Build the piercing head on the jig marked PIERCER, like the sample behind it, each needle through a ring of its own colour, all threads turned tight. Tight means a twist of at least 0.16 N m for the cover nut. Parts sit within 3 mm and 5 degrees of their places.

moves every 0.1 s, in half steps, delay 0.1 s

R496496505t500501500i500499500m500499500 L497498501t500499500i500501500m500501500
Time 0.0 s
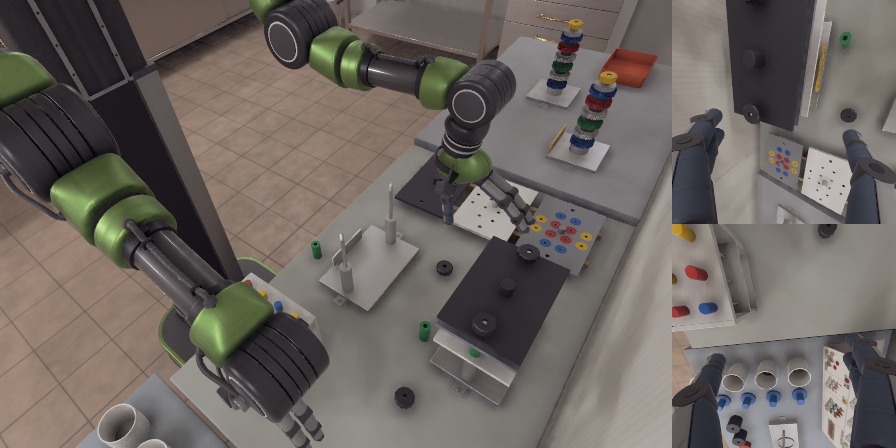C547 R467649304500600500578500437126t500425646i512574647m488574647e418562346 L554639378537588470432548555126t500575645i512426647m488426647e478577440

R494498500496504499500t500509500i500491500m500491500 L495498507499496502500t500491500i500509500m500509500
R495500492492512499500t500512500i500488500m500488500 L491498512497488507500t500488500i500512500m500512500
R492502482486524497500t500511500i500489500m500489500 L485498522495476513500t500489500i500511500m500511500
R491500473480534497500t500510499i500490499m500490499 L478500530493466519500t500489500i500511500m500511500
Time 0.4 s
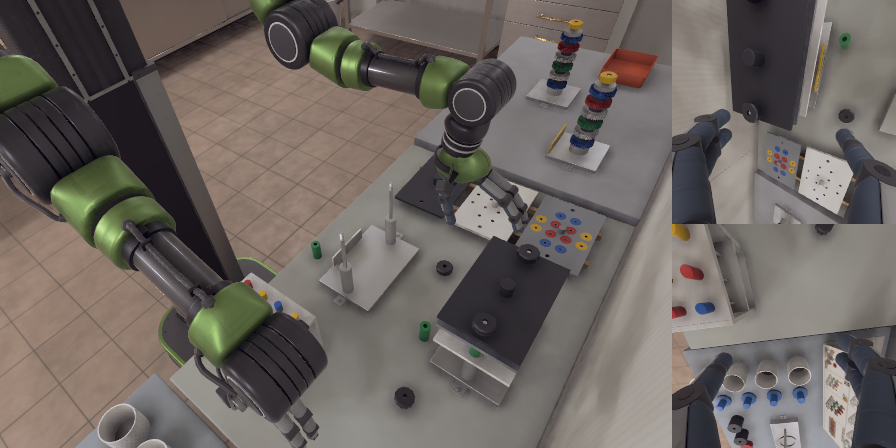C547 R467649303500600497575498433109t500436646i512562647m488562647e417564346 L553639380536589471428546551109t500564646i512438647m488438647e478577441

R486500469478540496500t500511500i500489500m500489500 L473500537492460521500t500489500i500511500m500511500
R482500468476544495500t500511500i500489500m500489500 L472500541490456522500t500489500i500511500m500511500
R480498469476546495500t500512500i500488500m500488500 L474500541491454522500t500489500i500511500m500511500
R479496471478548496500t500511500i500489500m500489500 L472502541491454522500t500489500i500511500m500511500
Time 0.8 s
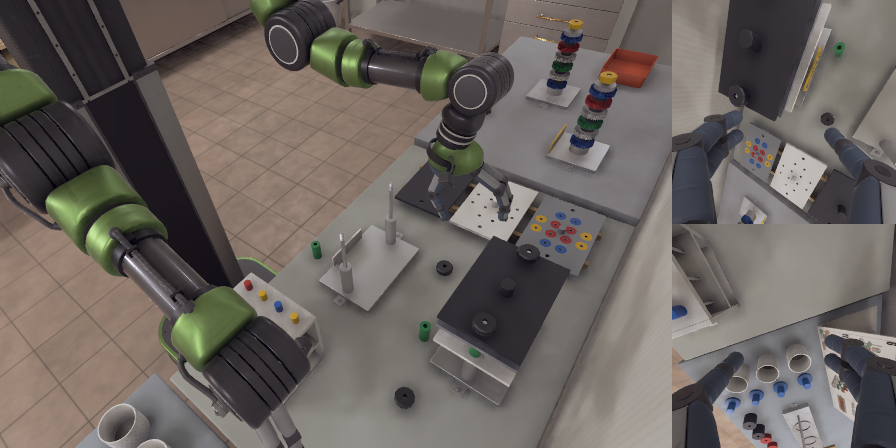C547 R465649297500599485558487419083t500449646i512549647m488549647e412570348 L549640385532591475413539531084t500551646i512450647m488450647e476580445

R476494474480550497500t500511500i500489500m500489500 L474500541491452522500t500489500i500511500m500511500
R475492476481550495500t500511500i500488500m500488500 L472502541493452523500t500489500i500511500m500511500
R471492480481550495500t500512500i500488500m500488500 L474500541493452523500t500489500i500512500m500512500
R470490484482550495500t500504499i500497499m500497499 L474500541494452521500t500488500i500512500m500512500
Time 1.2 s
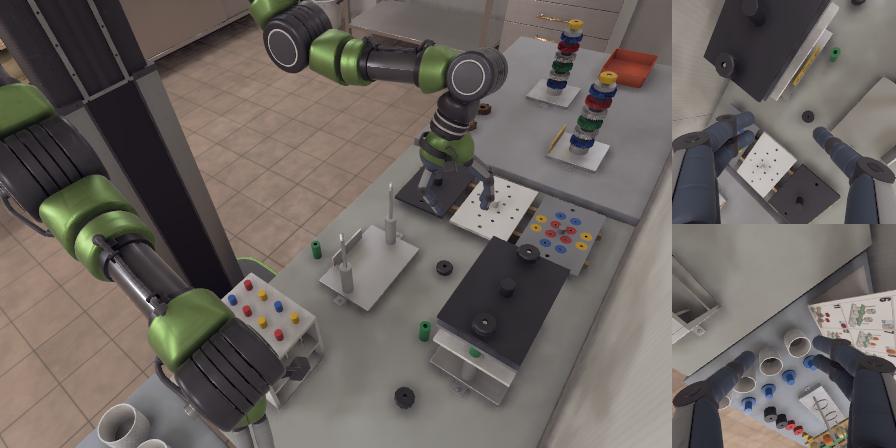C547 R461649293497597474534477409055t500463646i512535647m488535647e406575350 L546640392527594479404529506057t500538646i512463647m488463647e475583450

R468488488485550494500t500514497i500490498m500490498 L472500541495452519500t500488500i500512500m500512500
R466486489485550494500t500504499i500497499m500497499 L472502541497452520500t500487500i500513500m500513500
R464486493488550493500t500513497i500489498m500489498 L472502541497452520500t500496499i500503499m500503499
R463486497488552493500t500498501i500501501m500501501 L472502541497450520500t500486496i500511497m500511497
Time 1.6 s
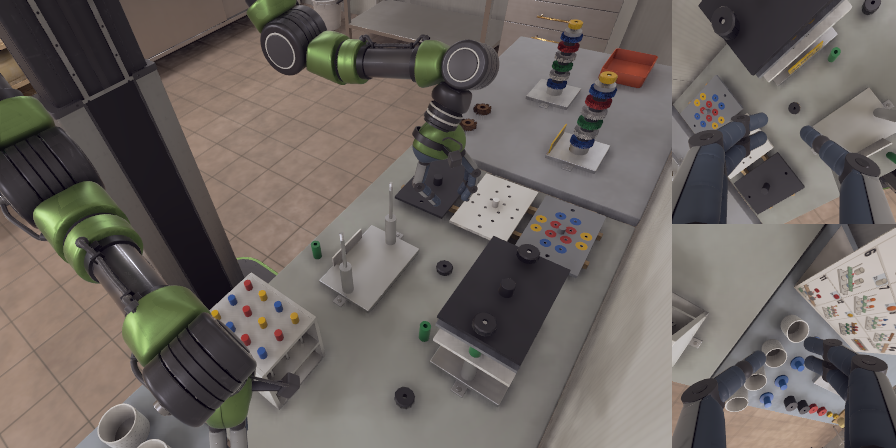C547 R457647291492595469511470405041t500471644i512530646m488530646e402579352 L542640397522596482403519483032t500525646i512476647m488476647e472586454

R463484501489552494500i500501501m500501501 L472500541497450518500t500497499i500502499m500502499
R462484505491552495500t500494502 L472500541498450516500t500488496i500510498m500510498
R462482509494552493500 L474500541498450516500t500502501i500501501m500501501
R461480513495552492500 L474502541500450517500t500494498i500504499m500504499
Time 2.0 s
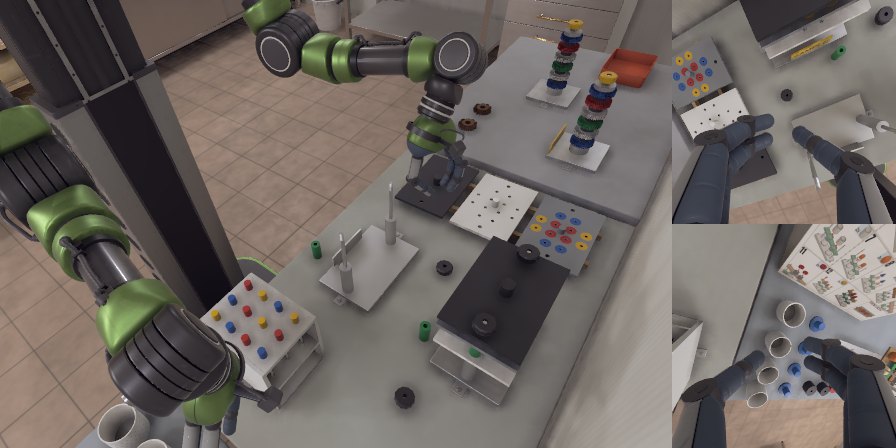C547 R451645291486593467483464408042t500470645i512529646m488529646e397584355 L538641403517598487410510458016t500516643i512483645m488483645e468590459

R459480519497552492500 L472502541500450517500t500486495i500511497m500511497
R460478521497552492500 L472502539503450516500t500499500i500502500m500502500
R461478524499552491500 L472502541503450514500t500508503i500495502m500495502
R460476527499552491500 L472500539503450514500t500512505i500492503m500492503
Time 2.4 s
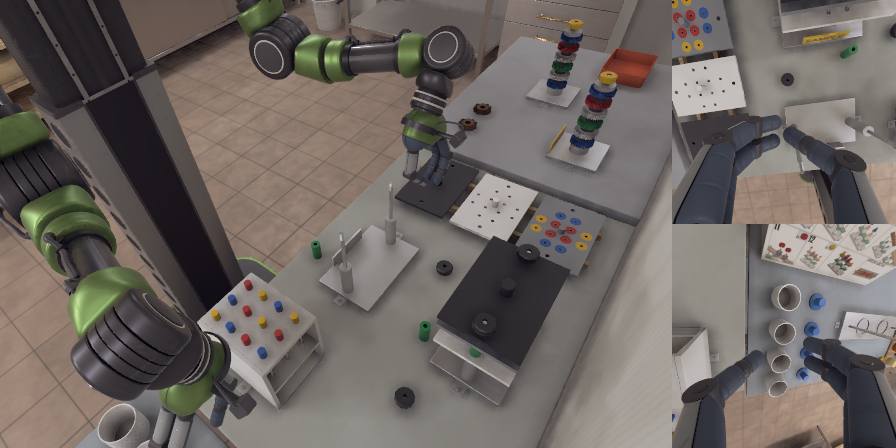C547 R445642293481593469457464417043t500469645i512529646m488529646e391589359 L534641410511599491424503435005t500510642i512488644m488488644e464593463

R461476530502552490500 L472500541503450514500
R461474535504552491500 L474500541504448512500
R464474538504552489500 L472502541504448512500
R465472542507552488500 L472502539507448511500
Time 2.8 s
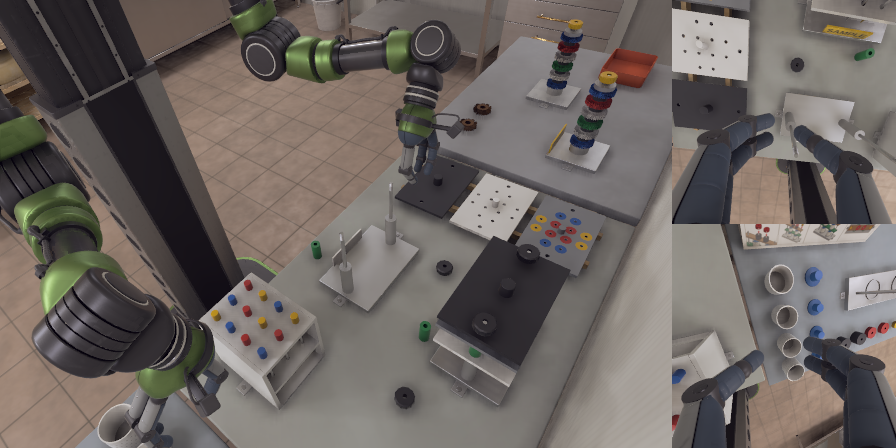C547 R439638298478594476434467433043t500469645i512529646m488529646e385592364 L530642416506600495445499417021t500520646i512481647m488481647e458596467

R466470545507550488500 L476502536505454510500
R466468549509550486500 L480500531505462508500
R468468552511550487500 L486500520502474505500
R469466554514550486500 L491500512
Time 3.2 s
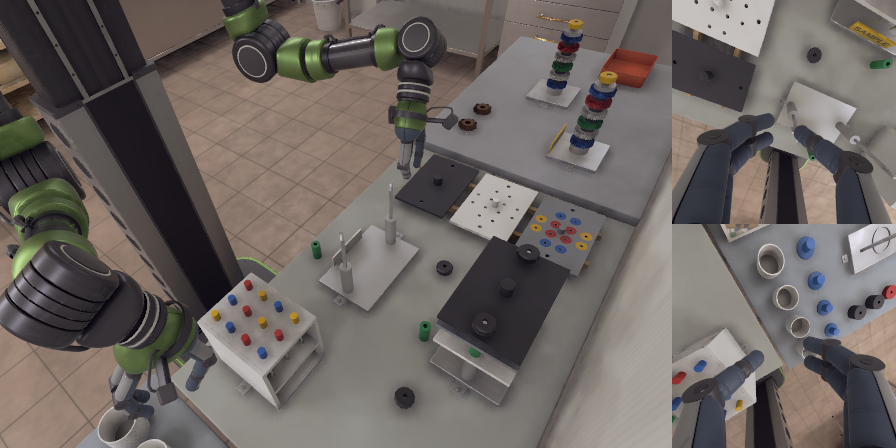C547 R434634305479597486416475452043t500469645i512529646m488529646e379596370 L526642422501600499466499406021t500520646i512481647m488481647e453598471

R472462556514550486500
R475460559515548484500
R476458564516548485500
R477456566519546484500
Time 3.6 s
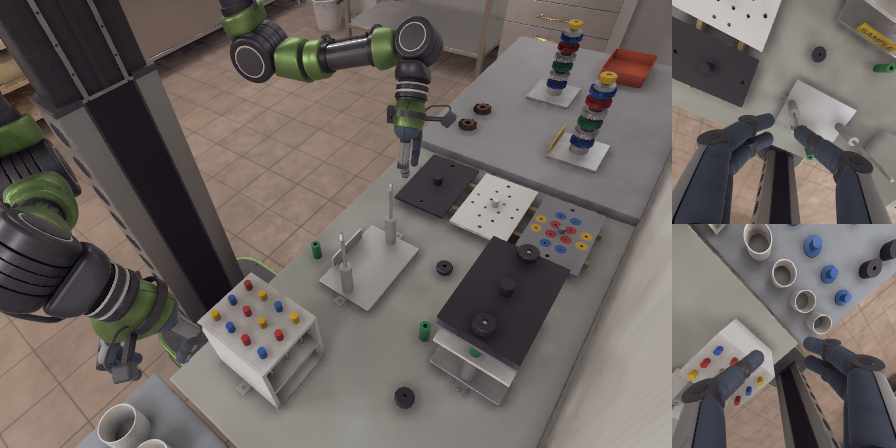C547 R430627316486599499403486478043t500469645i512529646m488529646e372599377 L526642422500600499471499404021t500520646i512481647m488481647e451598471

R478452569519546484500
R480450569522546483500
R481446572522544483500
R483444573524544481500
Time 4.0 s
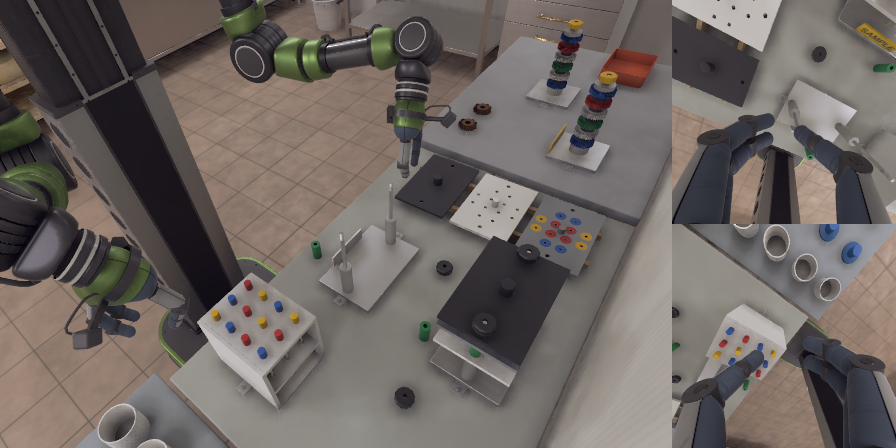C547 R427620326497599512400496502043t500469645i512529646m488529646e366600384 L526642422500600499471499404021t500520646i512481647m488481647e451598471

R485446567522538483500
R489454558521532484500
R491468541514520490500
R495480524508512495500
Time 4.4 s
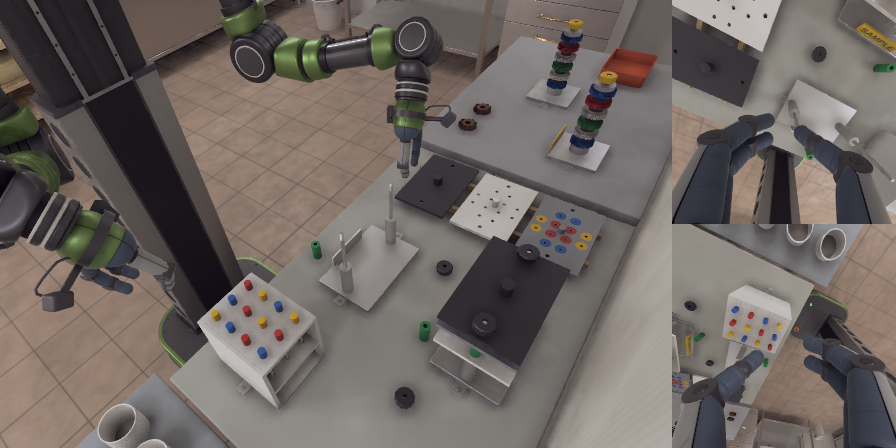C547 R426612336509597522402504520043t500469645i512529646m488529646e362601390 L526642422500600499471499404021t500520646i512481647m488481647e451598471

hold
R499496504
hold
hold
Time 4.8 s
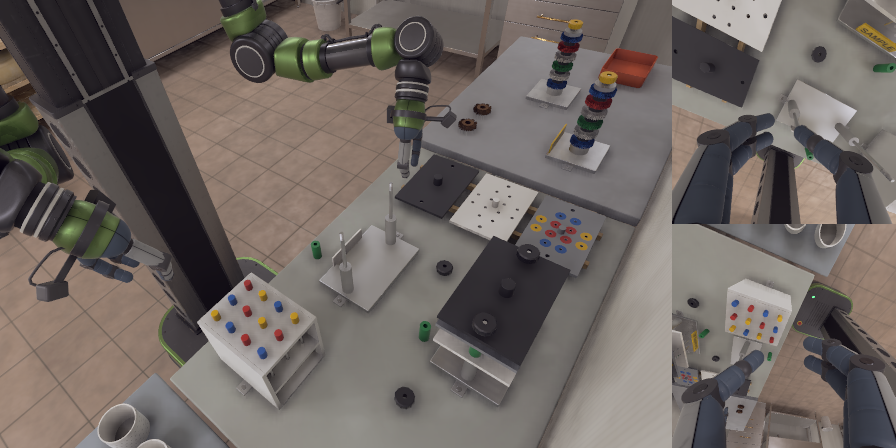C547 R426611337510597524403504523043t500469645i512529646m488529646e362601390 L526642422500600499471499404021t500520646i512481647m488481647e451598471

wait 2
R495498502 L497498503
hold
L497498503
hold
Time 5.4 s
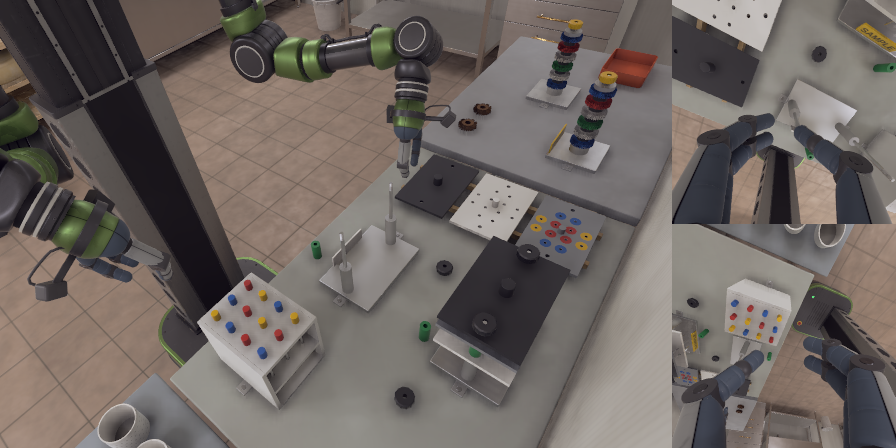C547 R425611337510597524403504523043t500469645i512529646m488529646e362601391 L525642423500600499471499404021t500520646i512481647m488481647e451598471

hold
hold
B502503500
L497498501 B508511500
B515522500
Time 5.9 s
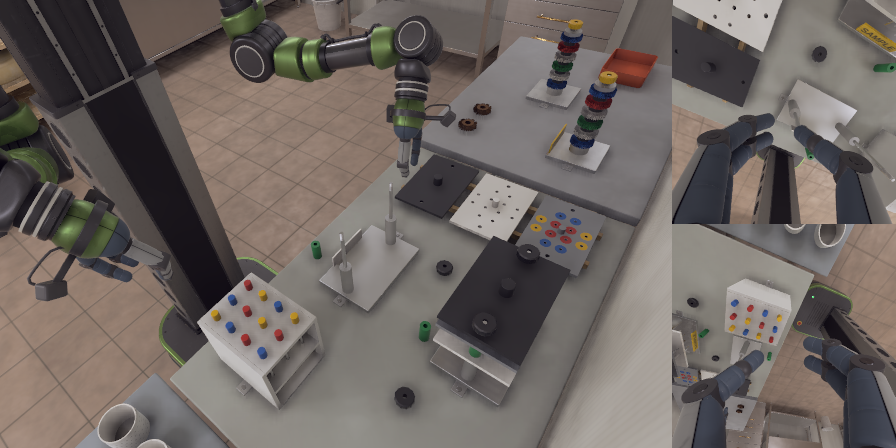C547 R426611338510597524403505523043t500469645i512529646m488529646e362601391 L526642423500600499471500404021t500520646i512481647m488481647e451598472

B523533500
B529542500
B534548500
B536552499
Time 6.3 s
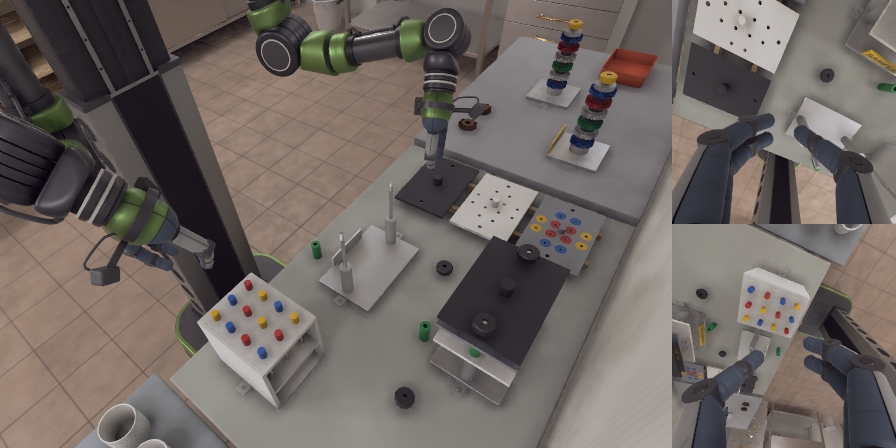C547 R446611344510597524403504523043t500469645i512529646m488529646e383601397 L546642429500600499471499404021t500520646i512481647m488481647e472598477

B537553499
B536552500
B533548500
B528542500
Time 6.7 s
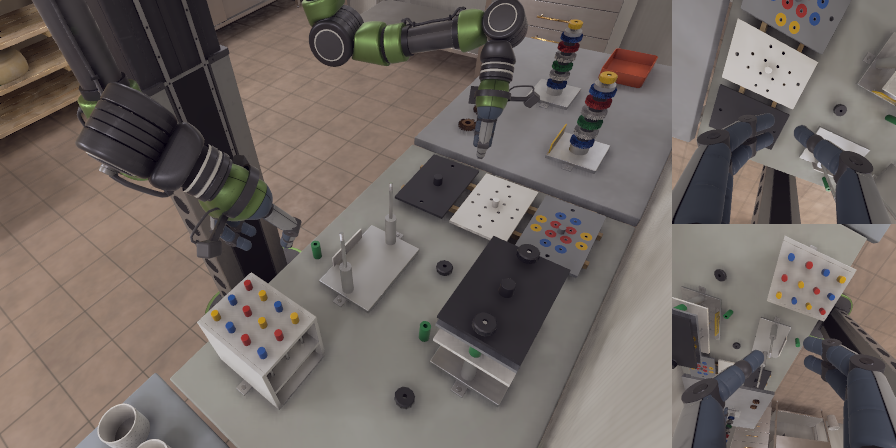C547 R472611351510597524403504523043t500469645i512529646m488529646e408601404 L572642436500600499470499404021t500520646i512481647m488481647e497598485

B523533500
B516523500
B508512500
hold
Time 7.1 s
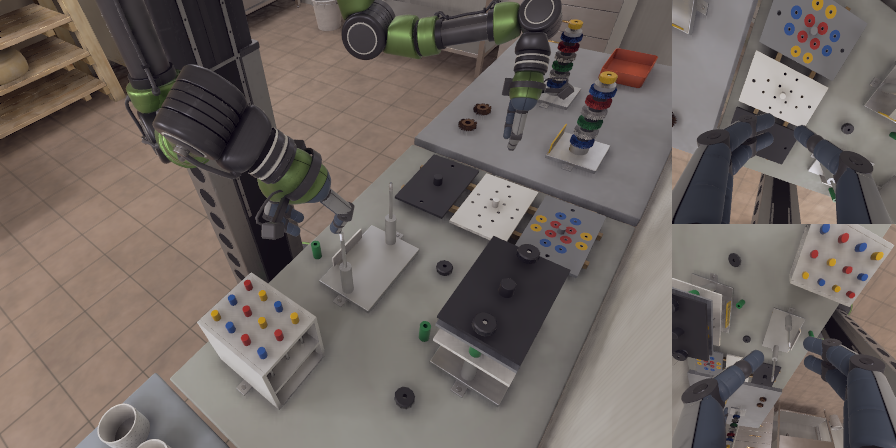C547 R485611355509597523403504523043t500469645i512529646m488529646e420601408 L585643440500600499470499404021t500520646i512481647m488481647e509598489

hold
hold
hold
hold
